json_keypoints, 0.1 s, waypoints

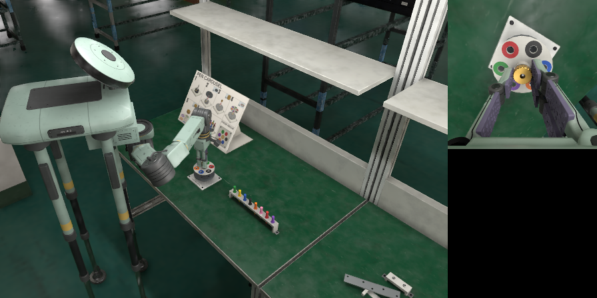R 496 -55 904, 0 0 -100, -61 -79 0, 26. Base. Camera 199 -1408 2013, 22 77 -60, 96 -28 0
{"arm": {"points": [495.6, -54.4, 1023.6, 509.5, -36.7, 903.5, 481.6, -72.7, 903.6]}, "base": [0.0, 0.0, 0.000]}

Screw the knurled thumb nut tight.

{"arm": {"points": [496.2, -54.9, 1024.6, 513.5, -47.2, 904.5, 478.6, -63.0, 904.6]}}
